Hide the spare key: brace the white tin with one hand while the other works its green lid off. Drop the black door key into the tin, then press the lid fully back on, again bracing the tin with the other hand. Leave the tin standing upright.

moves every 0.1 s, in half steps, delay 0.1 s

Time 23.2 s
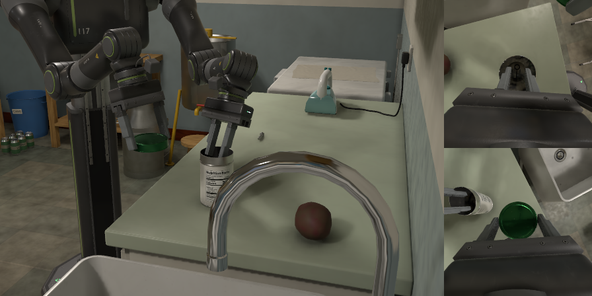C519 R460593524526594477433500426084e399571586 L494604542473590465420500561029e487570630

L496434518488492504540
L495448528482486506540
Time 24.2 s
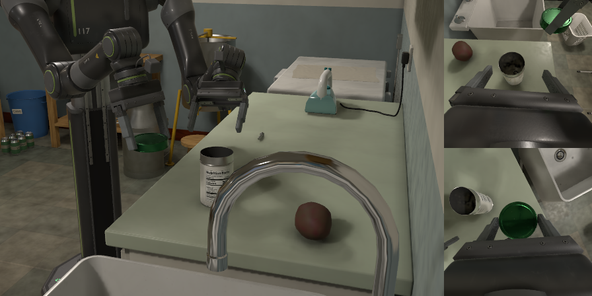C519 R460593524526594477433500426084e399571586 L493595555483561423404508528110e481595657

L500538514472478509500
L500546510470478507500
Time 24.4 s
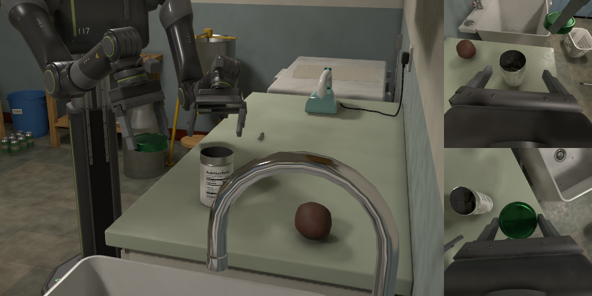C519 R460593524526594477433500426084e399571586 L494599557488552415402507518110e477599664

L500550508470480507500
L502554506474480507500
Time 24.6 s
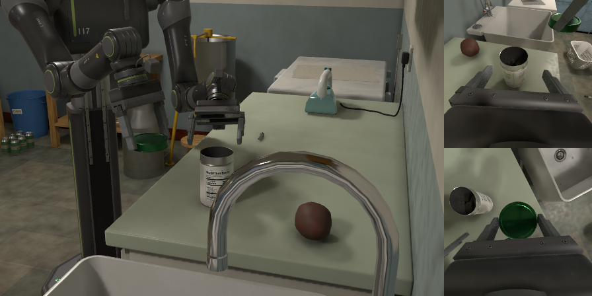C519 R460593524526594477433500426084e399571586 L494604558493541409401505510110e471603670

L502554504476480507500
R498498502 L502544504480484506500
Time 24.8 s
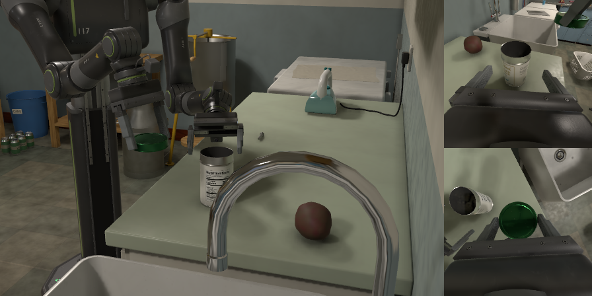C519 R460593524526594477433500426084e399571586 L494611558499532405400503502110e465605675

L502532504486490504500
L502516502
